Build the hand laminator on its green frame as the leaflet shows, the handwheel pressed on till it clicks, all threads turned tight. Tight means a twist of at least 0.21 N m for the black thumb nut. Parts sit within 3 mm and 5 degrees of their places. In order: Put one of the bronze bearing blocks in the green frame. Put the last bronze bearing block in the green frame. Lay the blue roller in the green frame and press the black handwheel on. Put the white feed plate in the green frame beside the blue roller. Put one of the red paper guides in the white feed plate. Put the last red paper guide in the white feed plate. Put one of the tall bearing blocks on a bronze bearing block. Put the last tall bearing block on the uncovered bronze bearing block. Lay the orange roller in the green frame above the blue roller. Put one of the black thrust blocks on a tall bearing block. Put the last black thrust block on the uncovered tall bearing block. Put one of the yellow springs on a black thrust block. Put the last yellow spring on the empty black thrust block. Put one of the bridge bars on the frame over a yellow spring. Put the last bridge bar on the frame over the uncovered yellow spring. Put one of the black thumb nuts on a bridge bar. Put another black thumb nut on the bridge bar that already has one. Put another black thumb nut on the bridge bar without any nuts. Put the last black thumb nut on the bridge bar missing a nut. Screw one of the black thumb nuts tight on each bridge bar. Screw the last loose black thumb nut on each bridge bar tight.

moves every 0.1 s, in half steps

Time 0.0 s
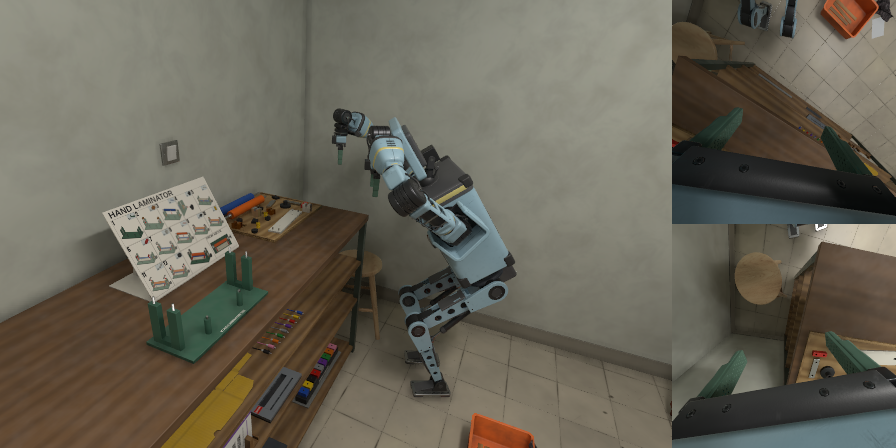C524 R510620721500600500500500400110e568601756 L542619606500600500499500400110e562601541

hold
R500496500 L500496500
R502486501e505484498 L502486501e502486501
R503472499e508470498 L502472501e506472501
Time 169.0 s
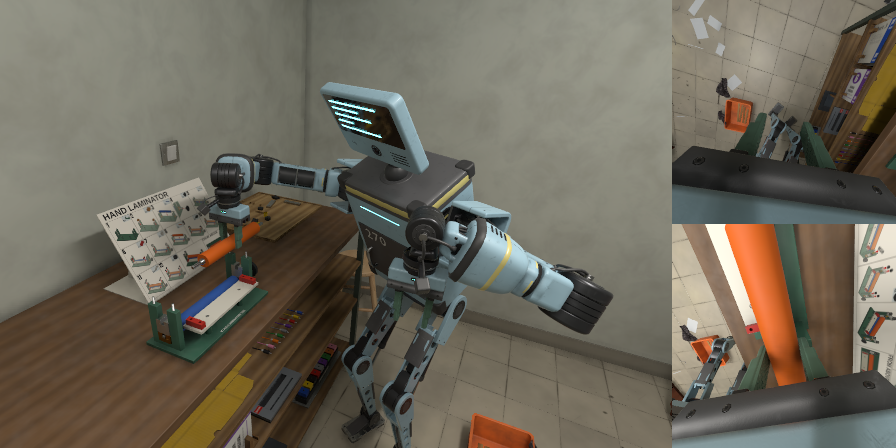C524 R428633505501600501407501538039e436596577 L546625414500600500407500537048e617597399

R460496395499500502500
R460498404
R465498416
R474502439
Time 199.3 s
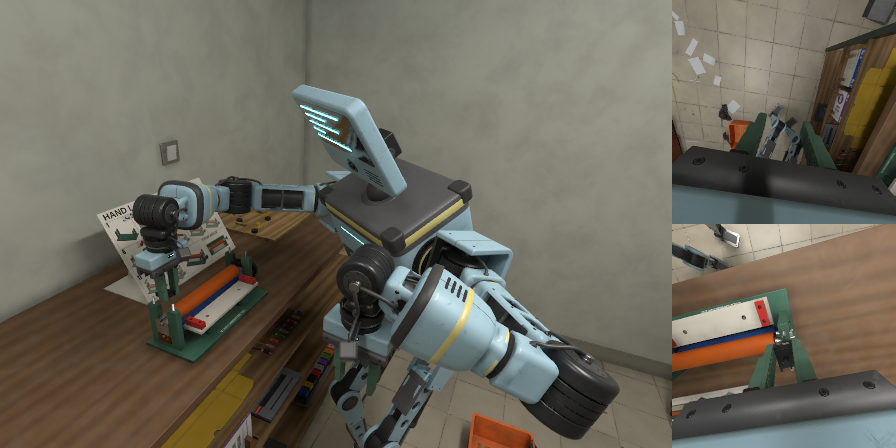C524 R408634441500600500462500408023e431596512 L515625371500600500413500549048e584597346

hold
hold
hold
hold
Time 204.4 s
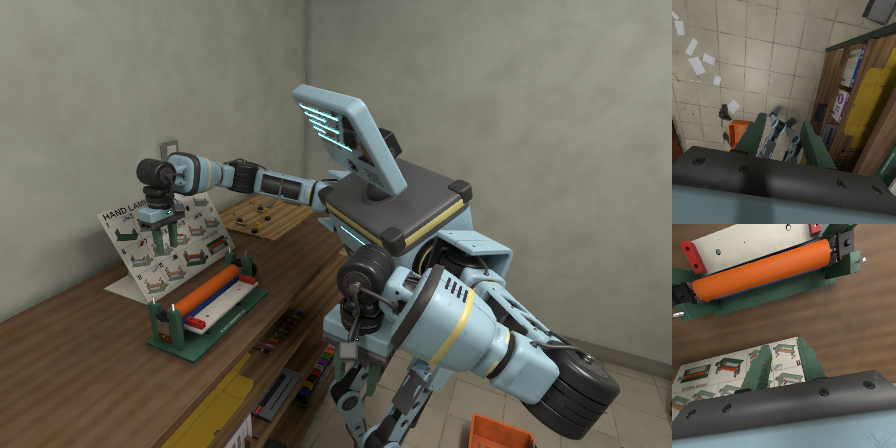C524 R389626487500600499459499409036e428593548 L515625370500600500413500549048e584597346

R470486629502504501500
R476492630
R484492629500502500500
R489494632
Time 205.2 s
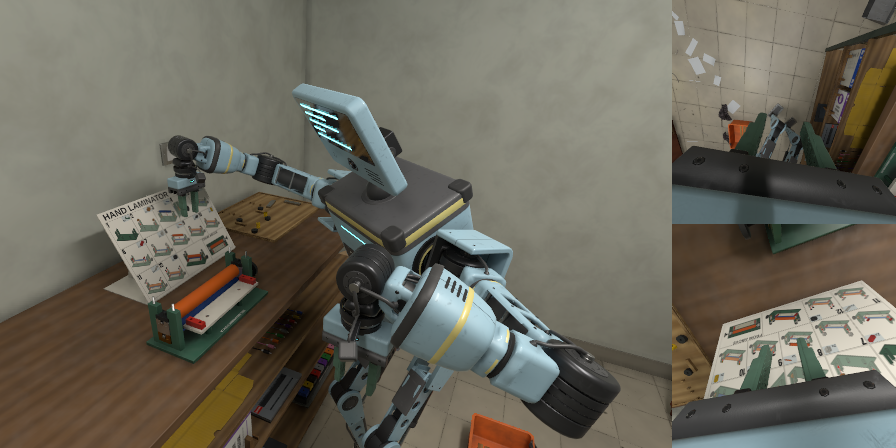C524 R386624544500600500456500410036e442597585 L515625370500600500413500549048e584596346

R521498631500504500500
R527500629
R535500627
R540502625503502499500
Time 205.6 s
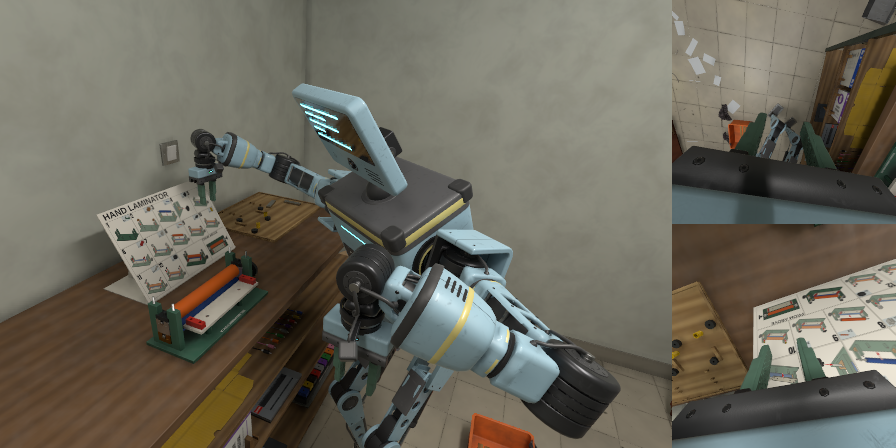C524 R393624572500600499454499411036e455600600 L515625371500600500413500549048e584596346

R544506623
R548514618500502500500
R553534614500502500500
R553556605
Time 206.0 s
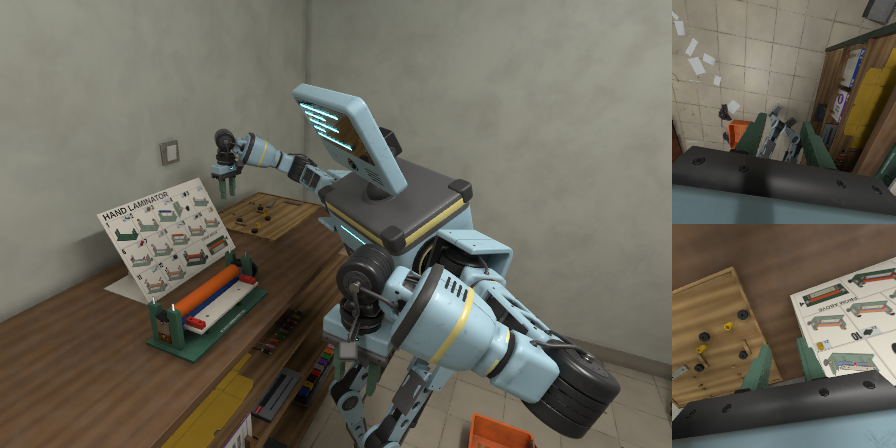C524 R404630597500600499453500412036e471603612 L515625371500600500413500549048e584596346

R555570597501502498500
R553578592
R552582586502502501500
R550584581e569508519
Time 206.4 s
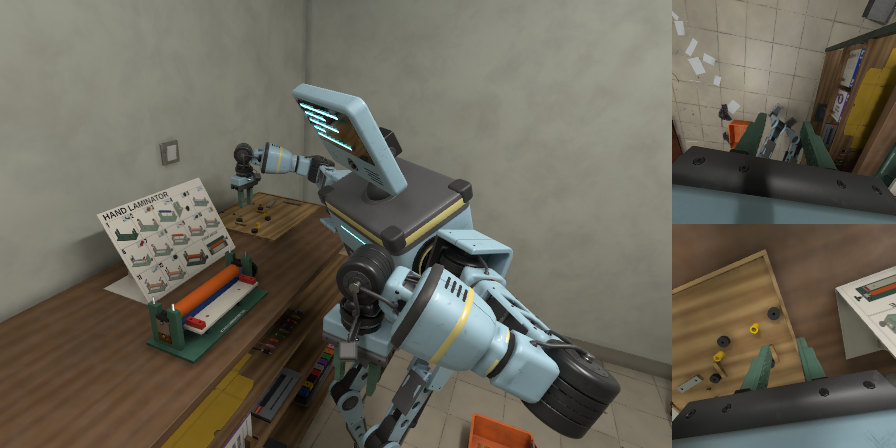C524 R416647616500600500452500412036e489605619 L515625370500600500413500549048e584596346

R544576571500502500500e557510512
R537564558e539512507
R526548541
R515532526
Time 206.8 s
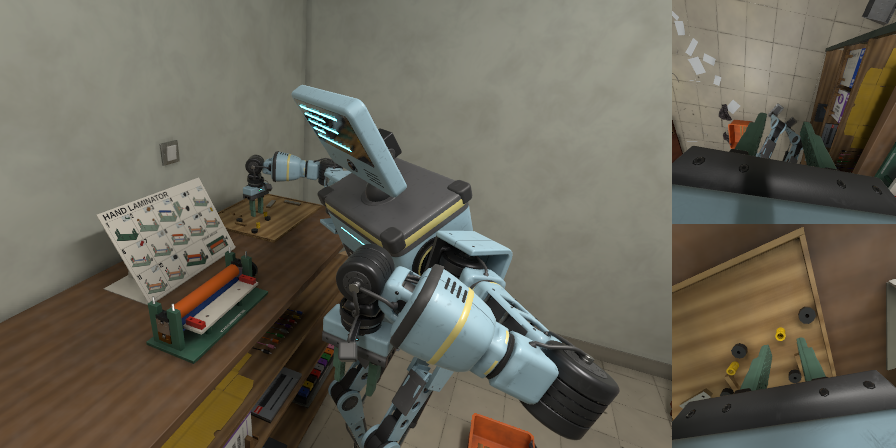C524 R423660627500600499451500413036e499607620 L515625371500600500413500549048e584597346

R507514513
hold
hold
R498516499502500501494
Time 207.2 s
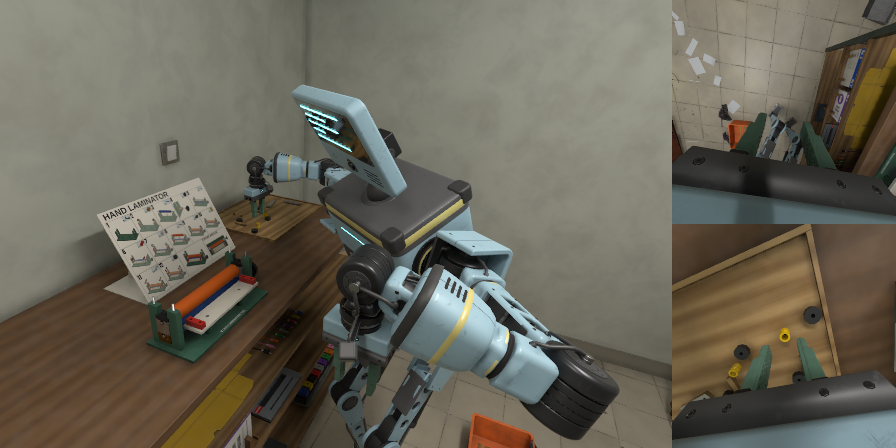C524 R423661628500600500451500413036e500607620 L515625370500600500413500549048e584597346

R498534499
R500546500
R500548500e498514499
R500540500
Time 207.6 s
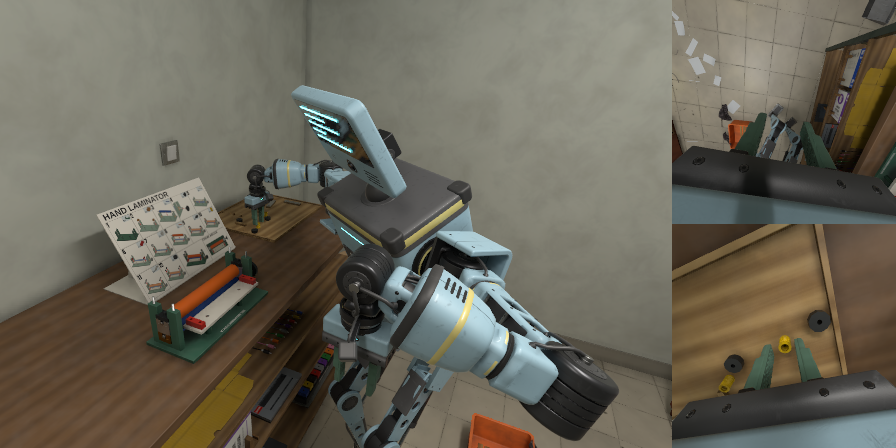C524 R423671628500600500451500413030e500608620 L515625370500600500413500549048e584597346

R498528499
R500514500
hold
hold
hold
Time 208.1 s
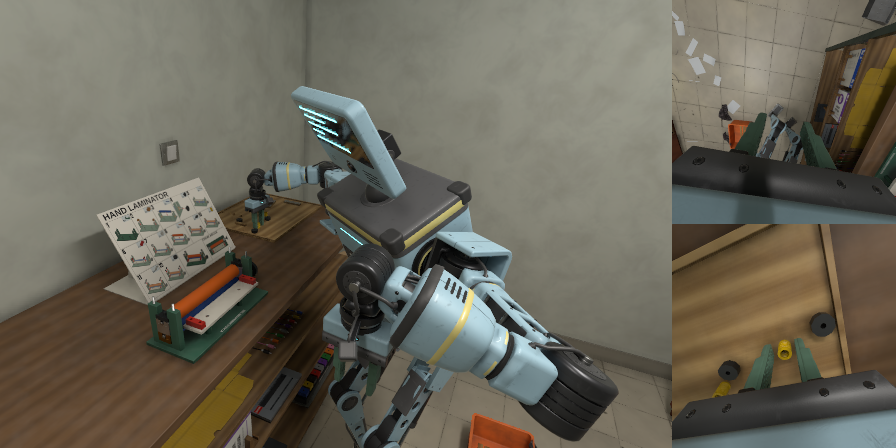C524 R423674628500600500451500413030e499609620 L515625370500600500413500549048e583597346

R500498500500500500470
hold
hold
hold
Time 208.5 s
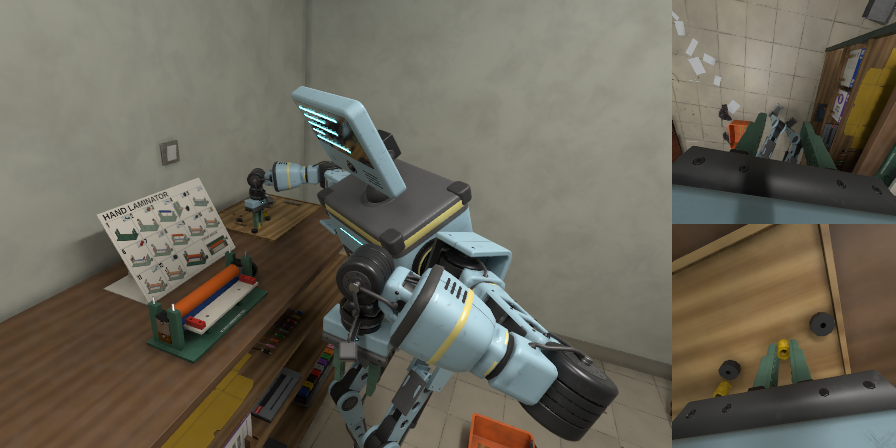C524 R423673628500600500451500413015e499609620 L515625370500600500413500549048e583597346

hold
hold
R500484500
R499464497
R494442486
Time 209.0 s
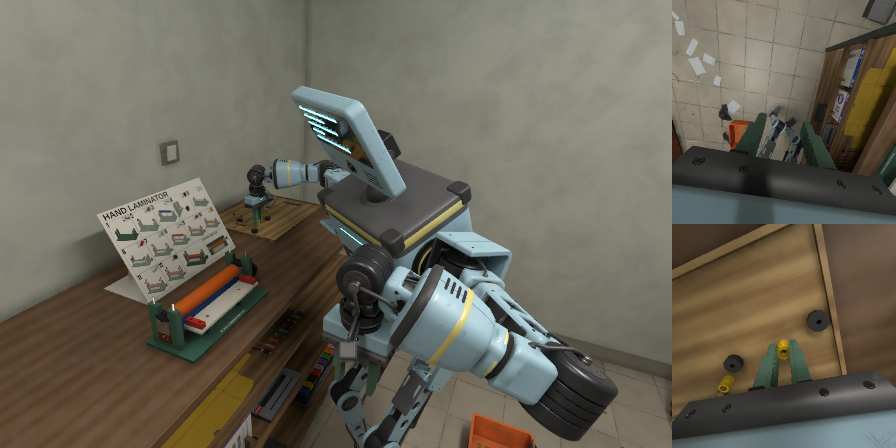C524 R423668627500600500451500413015e500608620 L515625371500600500413500549048e583597346

R486424470e489490499
R473414447e477494497
R463414424500498500500e456494493
R457418410e443490488
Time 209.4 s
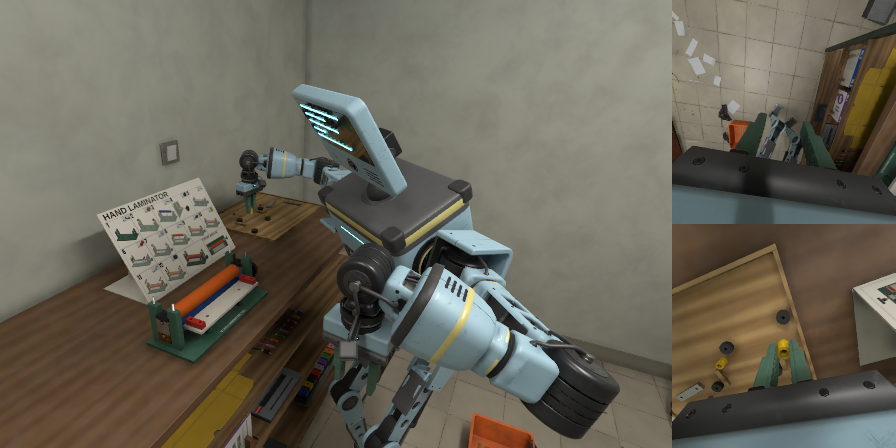C524 R417650615500600501452500412015e495606620 L515625371500600500413500549048e584596346

R457424402e434492483
R457430398500498500500
R457440393
R456460386498498499500
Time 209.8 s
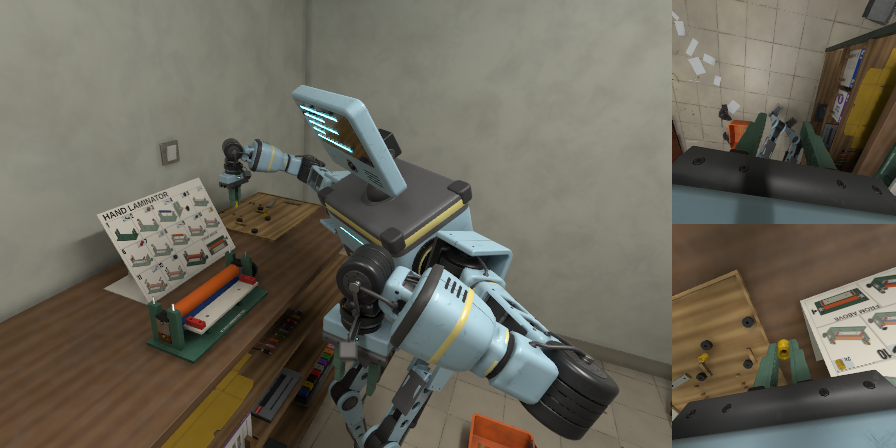C524 R407636593500600501453501412015e480604615 L515625371500600500413500549048e584597346

R457476380498498499500
R462490376500498500500
R465498373500496500500
R468500372
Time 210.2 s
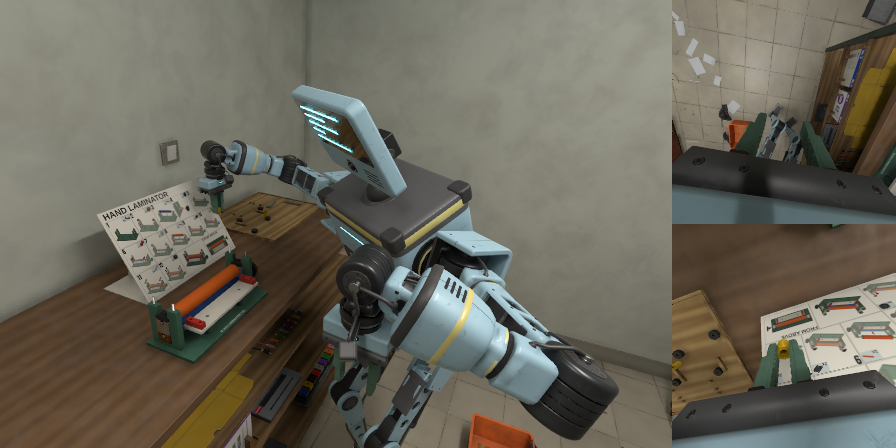C524 R399633566500600501455501411015e462603606 L515625370500600500413500549048e584597346

R471500371497498501500
R476500370497498501500e431490438
R481502370
R485500370500498500500
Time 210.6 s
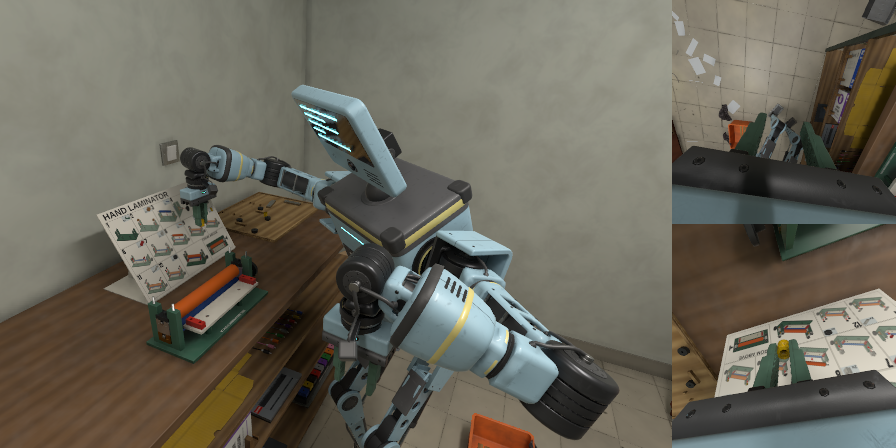C524 R393634538500600500456500410015e447601592 L515625371500600500413500549048e584597346

R490502370500496500500
R494500370
R499500370
R504500369498498499500e457490402
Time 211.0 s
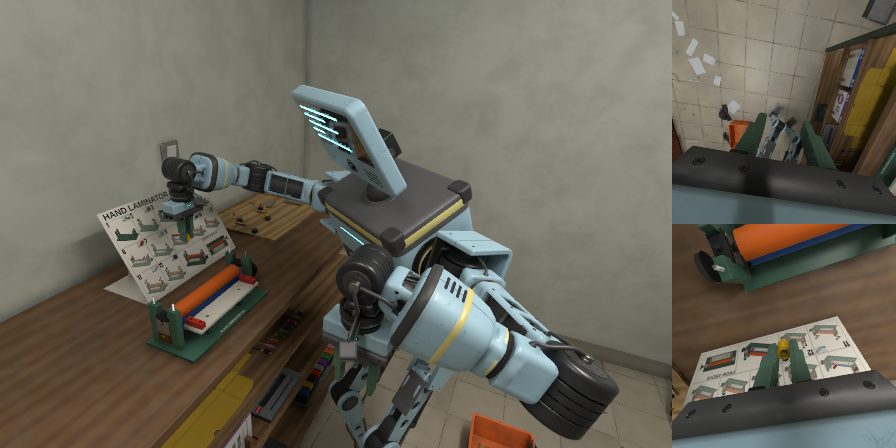C524 R392634510500600501457501410015e434601573 L515625371500600500413500549048e584597346

R507502368498496499500e466488403
R510500370
R514500371499498502500
R518500372499498502500
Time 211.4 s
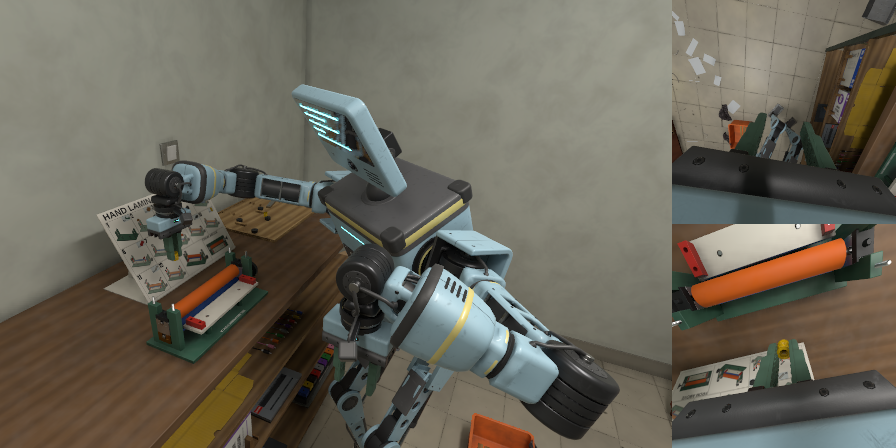C524 R394634481500600500459500409015e428599551 L515625370500600500413500549048e584597346

R521500371499496502500
R525500371
R529500377500498500500
R528502392
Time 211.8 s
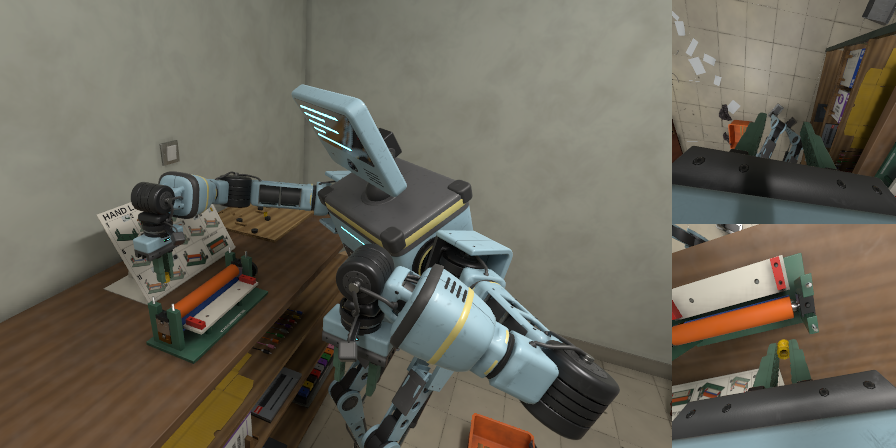C524 R399634454500600501461501408015e427597526 L515625370500600500413500549048e584597346

R522504412
R515508438
R508512464499498502500
R504510484
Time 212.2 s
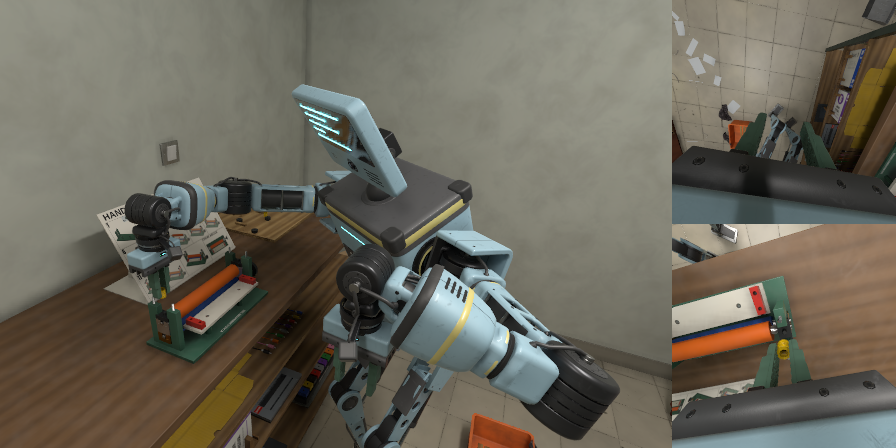C524 R402636442499600501462500408015e431597512 L515625370500600500413500549048e584597346

hold
hold
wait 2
R500510500
R502522501
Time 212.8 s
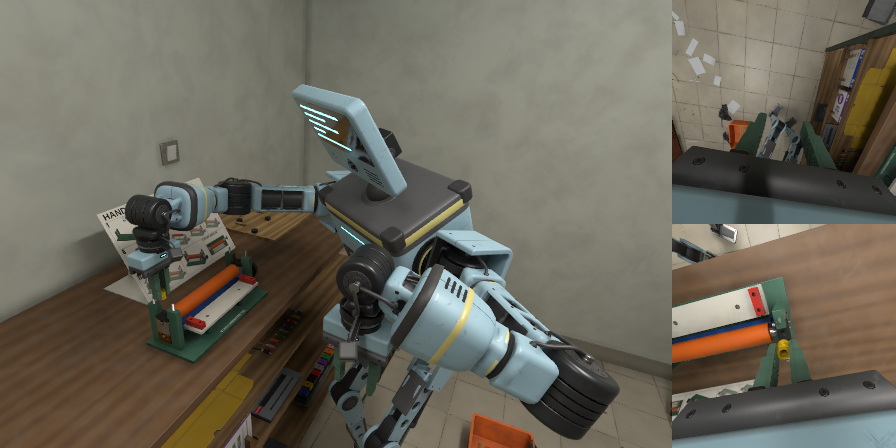C524 R402636442499600500462500408015e431597512 L515625370500600500413500549048e584597346

R501532503
R499536502
R500532500
R500522500
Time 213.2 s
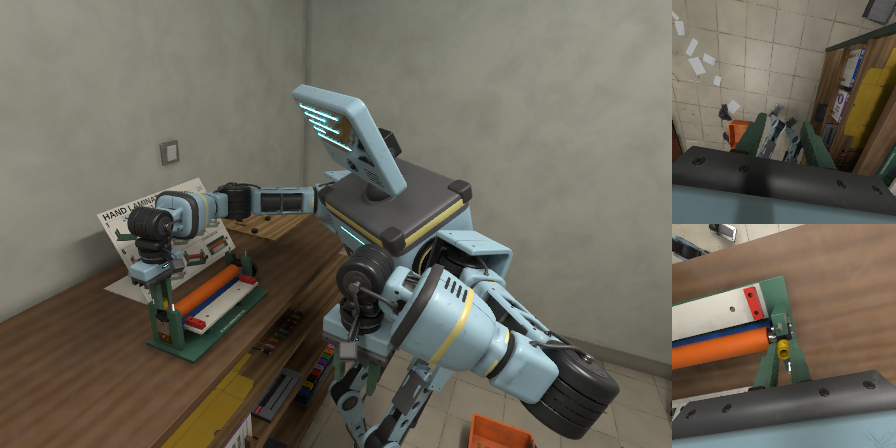C524 R402643442500600500462500408015e430601513 L515625370500600500413500549048e584597346

R500512500
hold
hold
hold
R500502500502500501500
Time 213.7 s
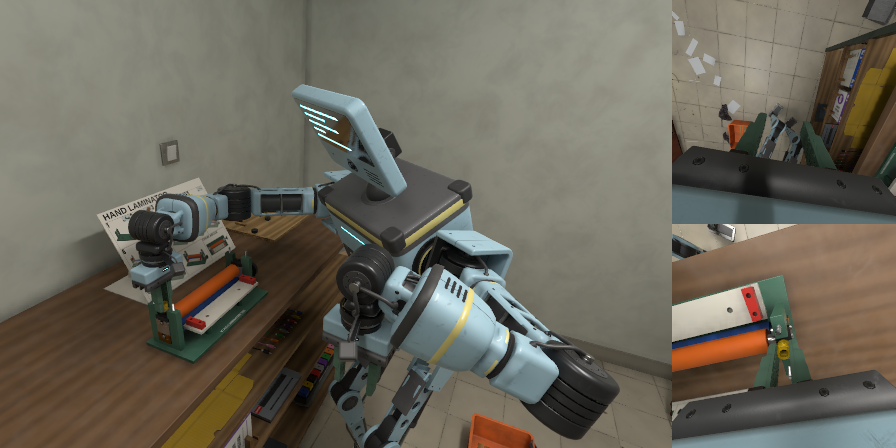C524 R402645442499600500462500408015e430602513 L515625370500600500413500549048e584597346

R501506498501500503500
R501508498
R500510500
R499510502
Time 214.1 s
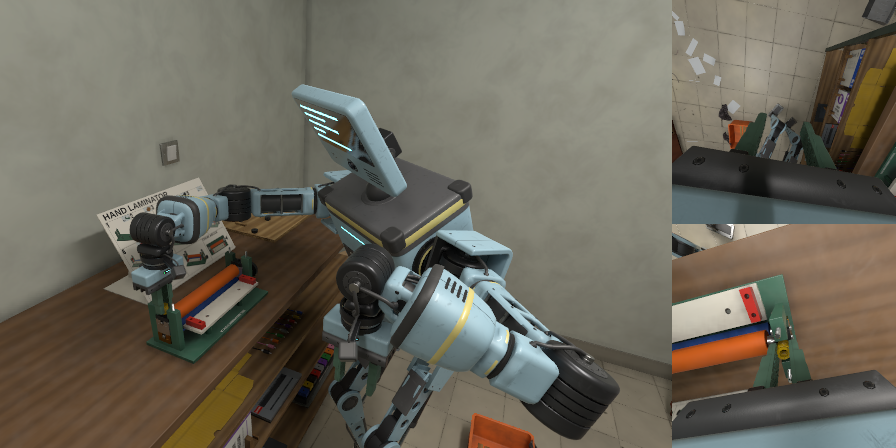C524 R402647442498600501462500408015e430603513 L515625370500600500413500549048e584597346

R500510500
hold
hold
hold
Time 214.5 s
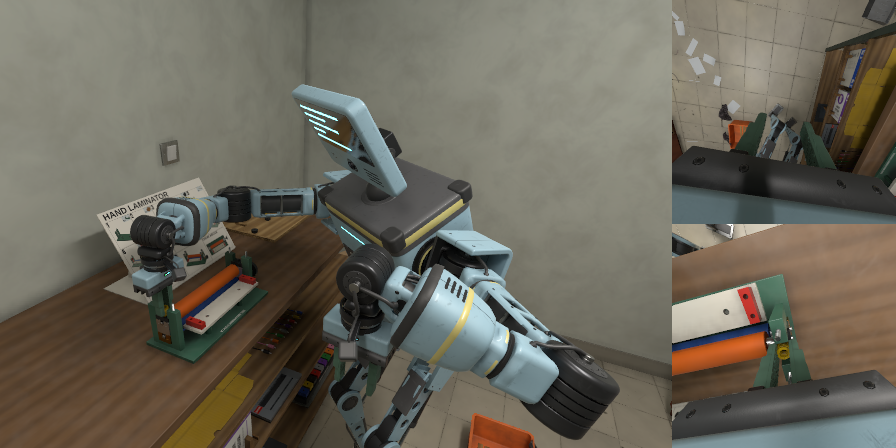C524 R402648442498600501462500408015e430603513 L515625370500600500413500549048e584597346

R500500500500500500510
hold
hold
hold
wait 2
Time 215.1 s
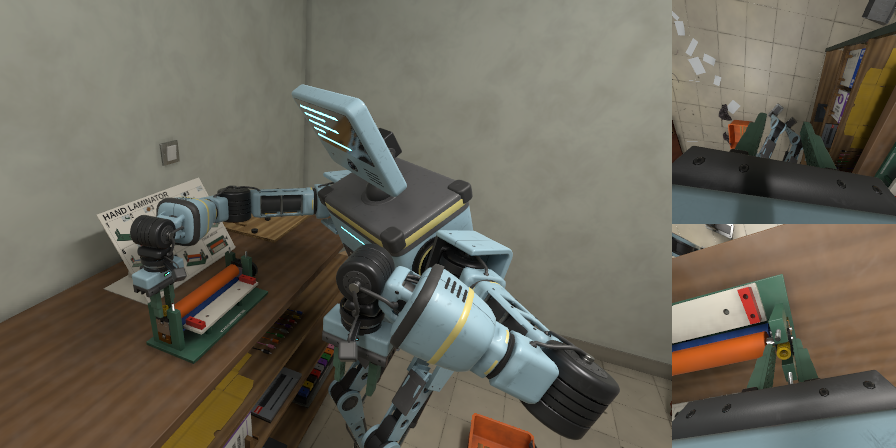C524 R402648442498600501462500408025e430603513 L515625370500600500413500549048e584597346

R498484499
R499466502
R499444506
R500434518500500500510
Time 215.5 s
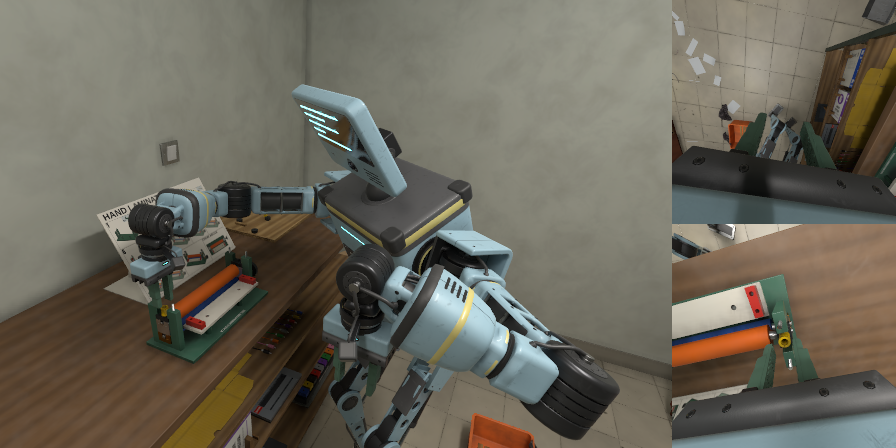C524 R402639443498600501462500408025e430600513 L515625370500600500413500549048e584597346

R499448549
R498476585
R498500603501500498500
R498510606
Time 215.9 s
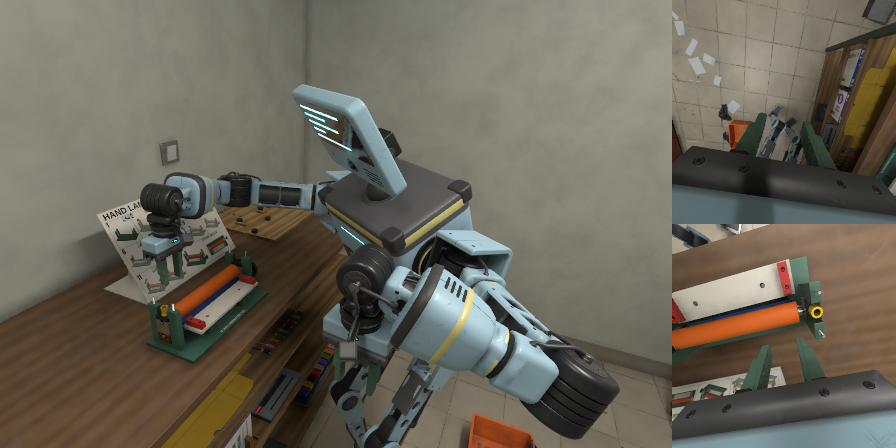C524 R402635461498600501462500408035e427598529 L515625371500600500413500549048e584597346

R499516604
R499518604
R498520603e508510600
R498520603e516506599
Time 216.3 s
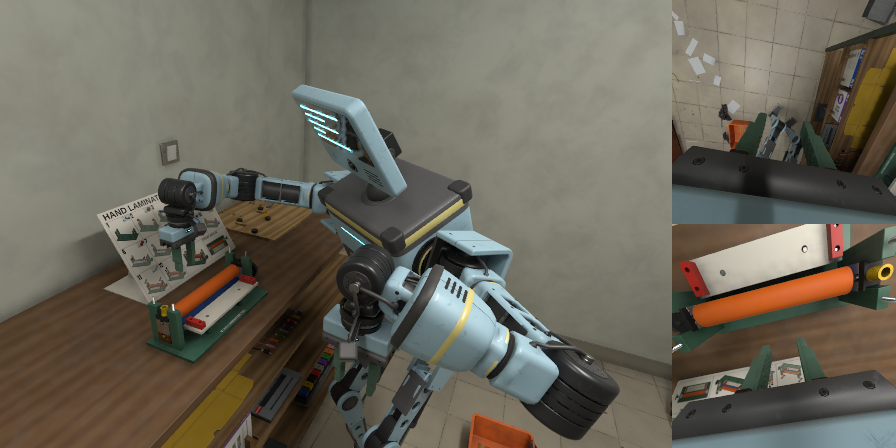C524 R402639483498600501462500408035e427601551 L515625370500600500413500549048e584597346

R498522603
R498524603
R499526601501498498500
R499526601
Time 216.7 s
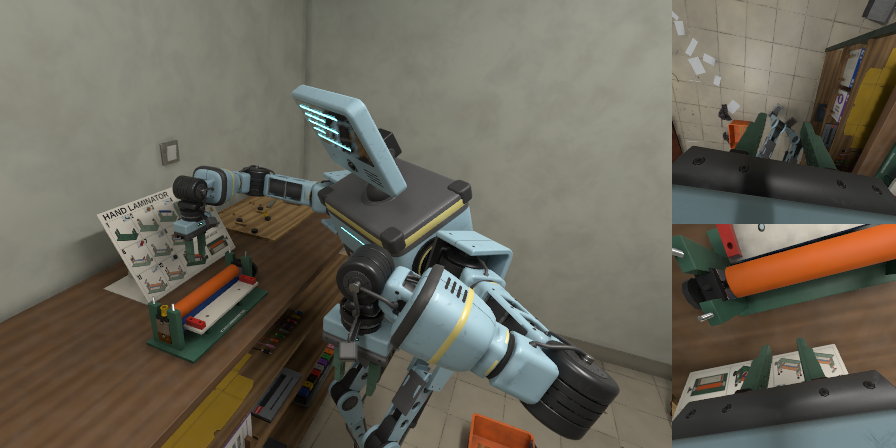C524 R402644506499600501463500407035e433604571 L515625370500600500413500549048e584597346

R499528601
R497528600
R497526591
R499522579
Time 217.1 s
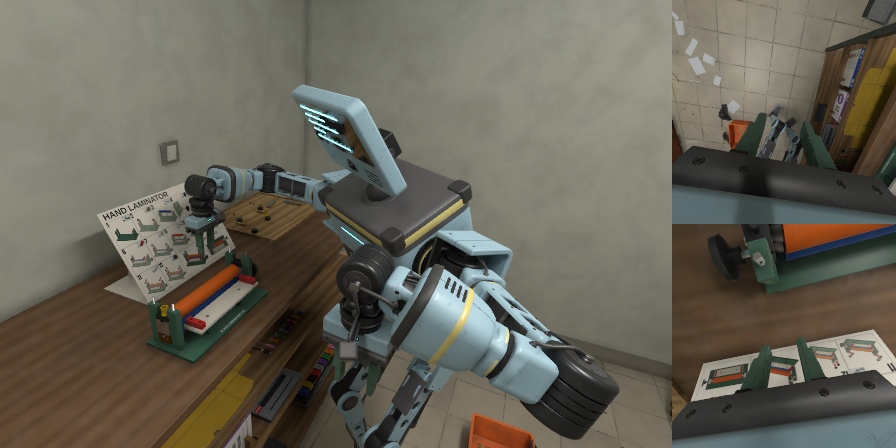C524 R402650526499600501463500407035e443606588 L515625371500600500413500549048e584597346

R500516559
R500510538
R500506518
hold
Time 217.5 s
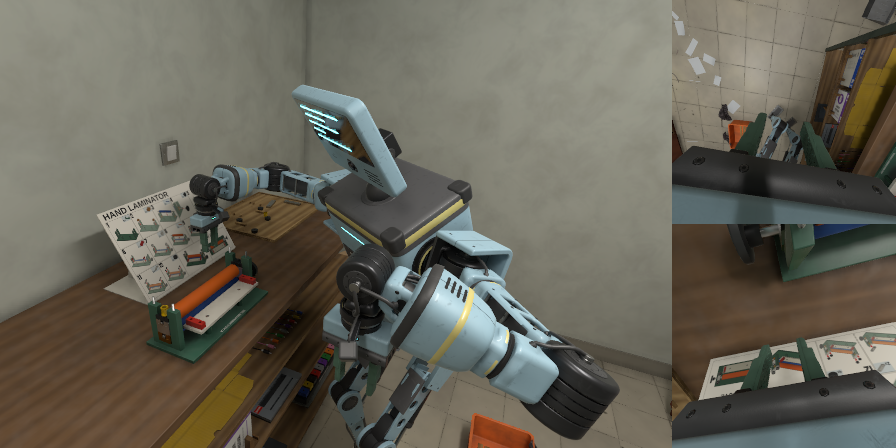C524 R402652533499600501463500407035e448606594 L515625370500600500413500549048e584597346

hold
hold
B498498499
B494494497
B487488495
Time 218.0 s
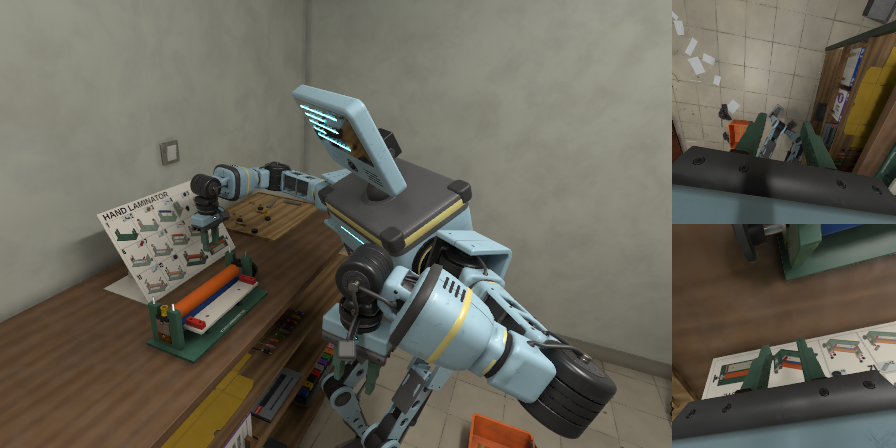C524 R403652536499600501462501407035e449606596 L514625372500600500413500550048e584597347

B480482492
B473477489
B468473487
B464469486
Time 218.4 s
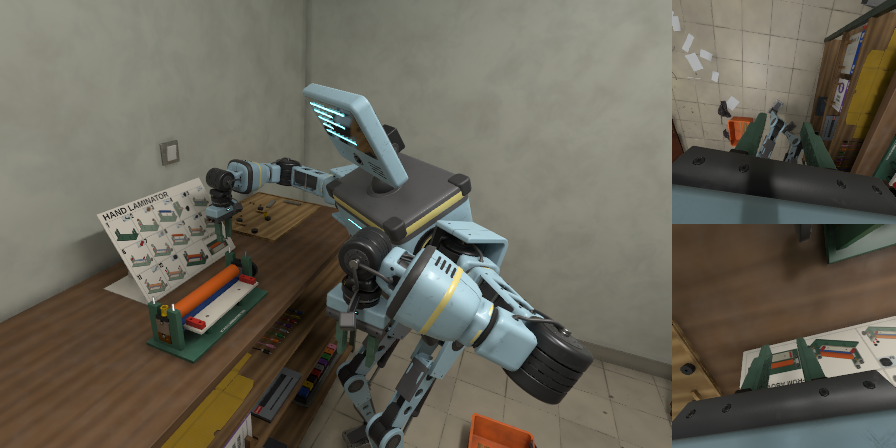C524 R410652556499600501459501409035e457606612 L516625389500600500415500553048e584597360

B462466485
B461465484
B461466484
B462467484
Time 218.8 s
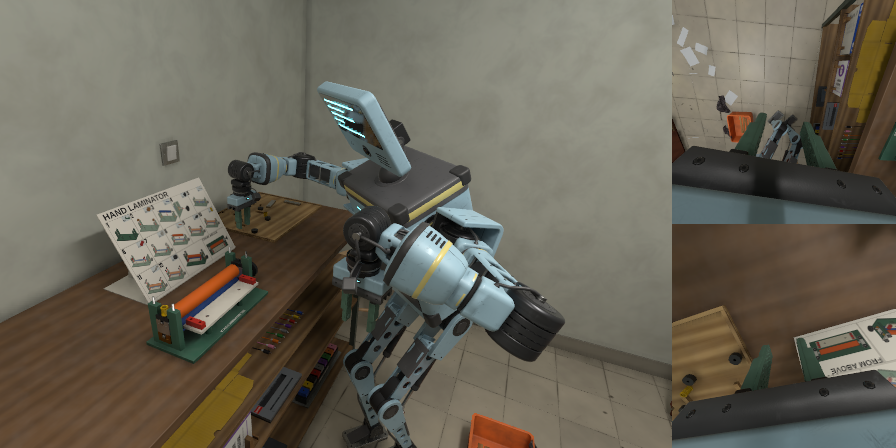C524 R420652585499600501455500411035e470606638 L518625413500600500418500557048e585597380

B464469485
B468472487
B473476489
B479481491
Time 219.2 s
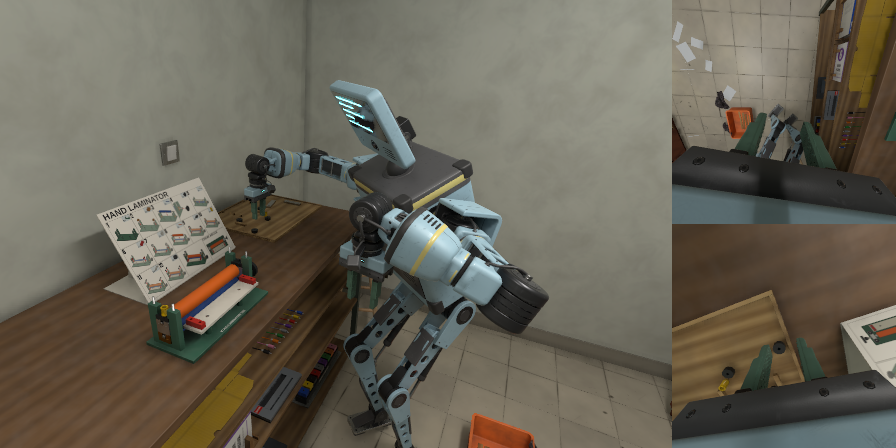C524 R430652607499600501451500413035e482606659 L521625431500600500420500560048e586597397

B485487494
B492493497
hold
hold
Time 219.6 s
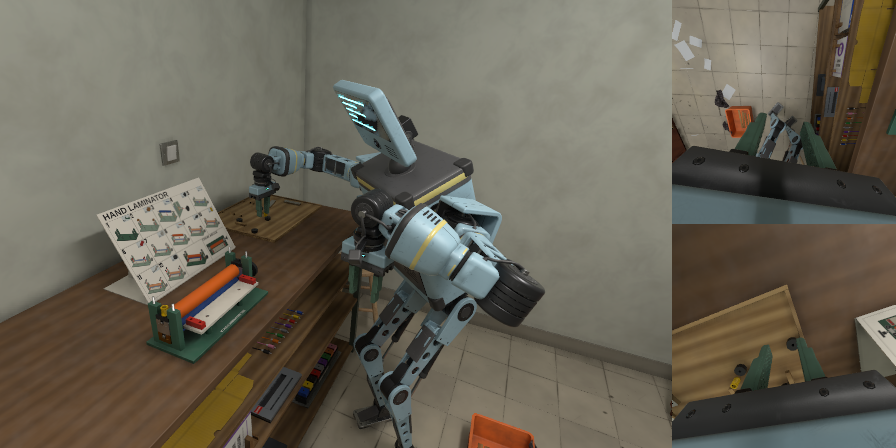C524 R432652611499600501451500413035e486606665 L522625435500600500420500561048e587597402

hold
hold
hold
hold
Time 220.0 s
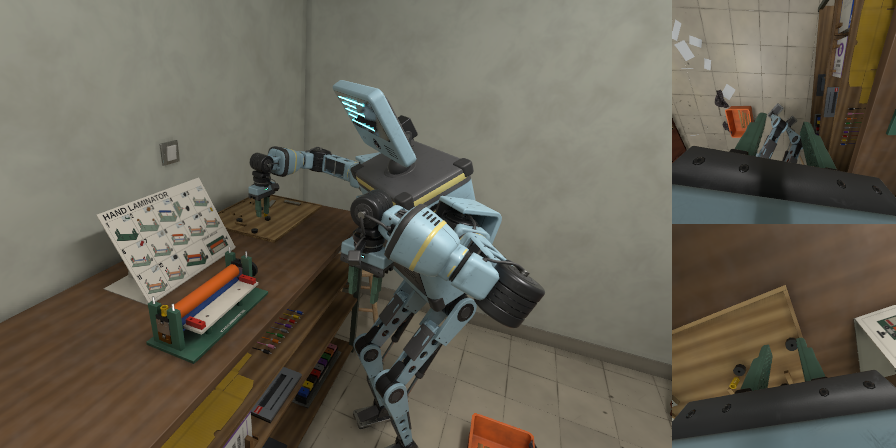C524 R432652611499600501451500413035e486606665 L522625435500600500420500560048e587597402

hold
hold
R499502515
R496504534
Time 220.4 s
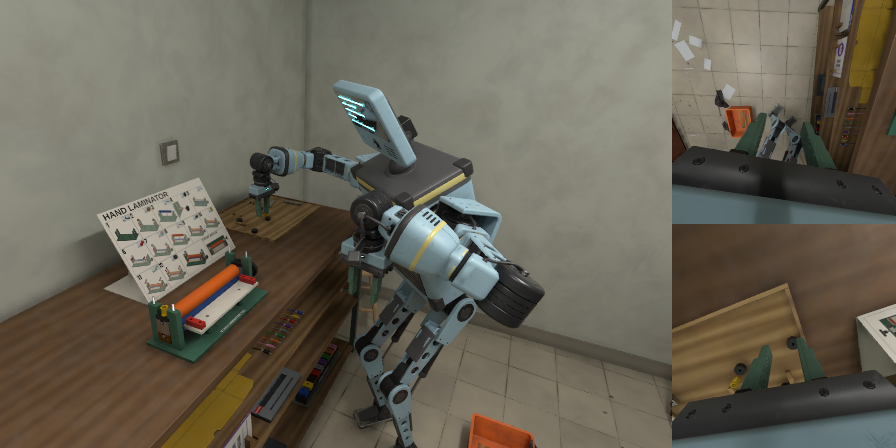C524 R432652613500600501451501413035e486606666 L522625435500600500420500560048e587597402

R491508559
R488512575
R486514590
R485516601
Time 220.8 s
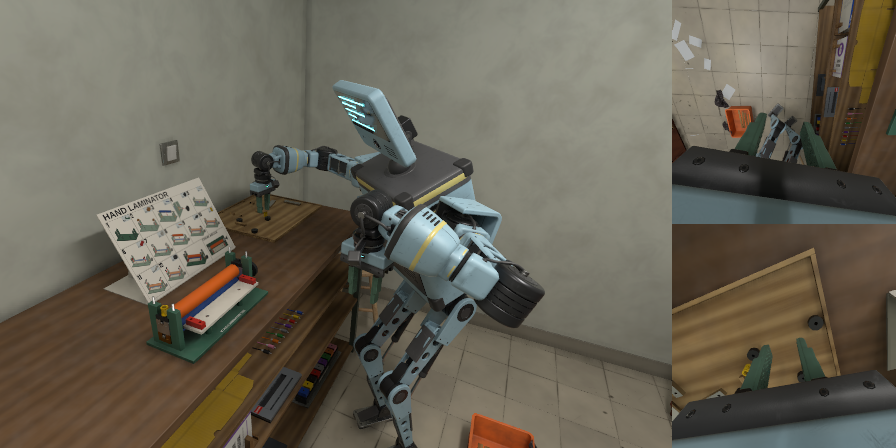C524 R429655630500600501451500413035e493606671 L522625435500600500420500560048e587597402

R483518604500498500500
R485520601
R485518592
R487518579500500500500
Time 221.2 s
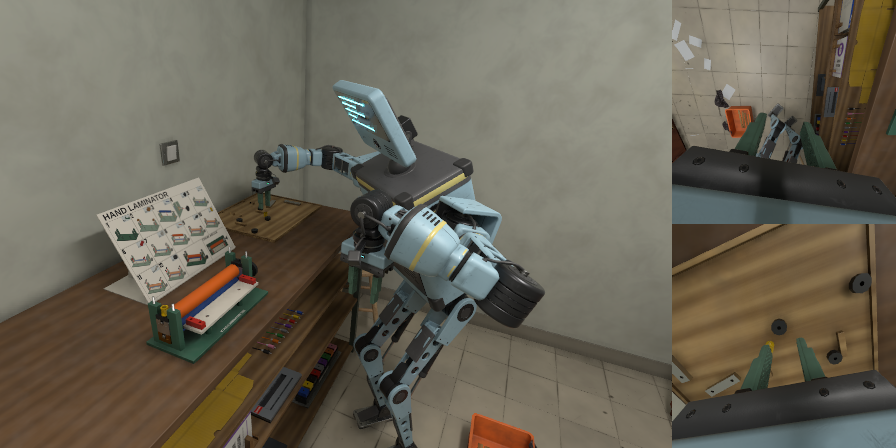C524 R426659651500600500451500413035e499605674 L522625435500600500420500560048e587597402

R491514559
R496508538
R497504519
hold
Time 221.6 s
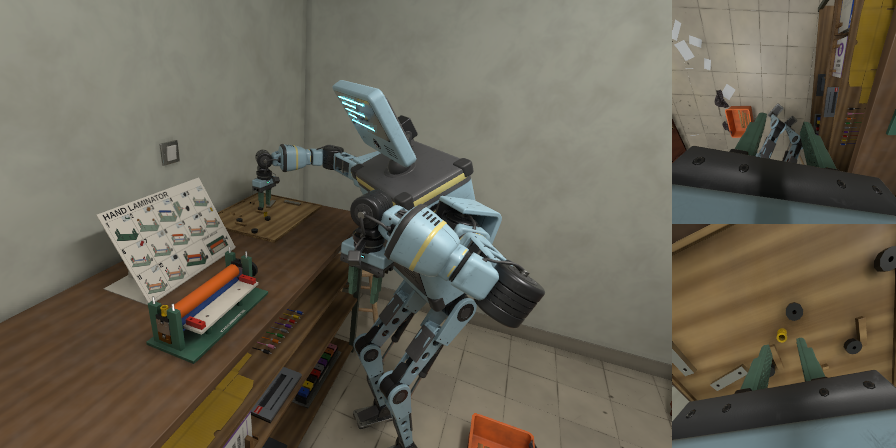C524 R425661658500600500451500413035e501605675 L522625435500600500420500560048e587597402

hold
hold
hold
R502516501500500500495
R503534504
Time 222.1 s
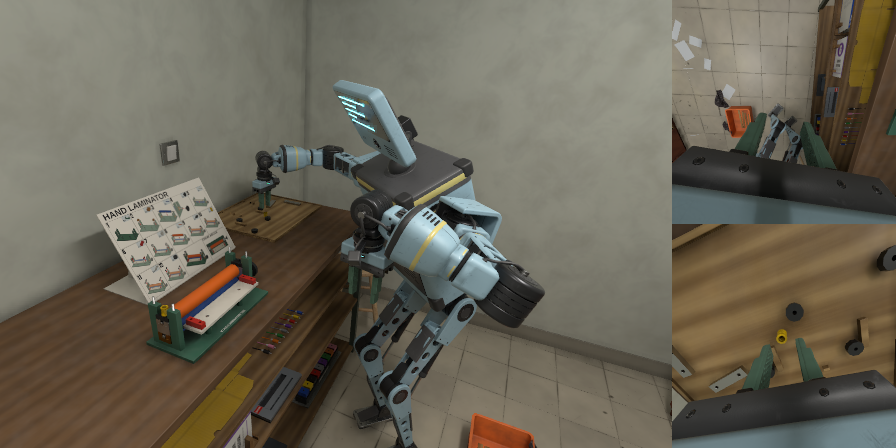C524 R426663658500600500451500413030e501605675 L522625435500600500420500560048e587597402

R502546505
R500548504
R500540500
R500528500
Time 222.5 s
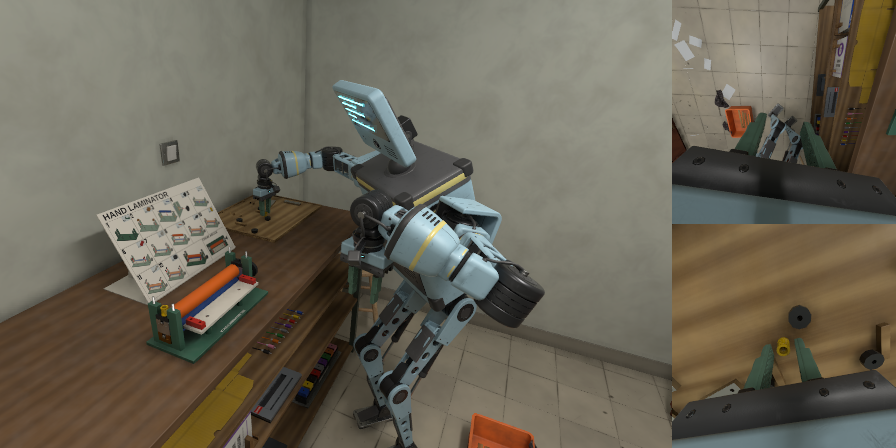C524 R426672659500600500451500413030e500606675 L522625435500600500420500560048e587597402

R502514501
hold
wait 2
R498500499500500500470
hold
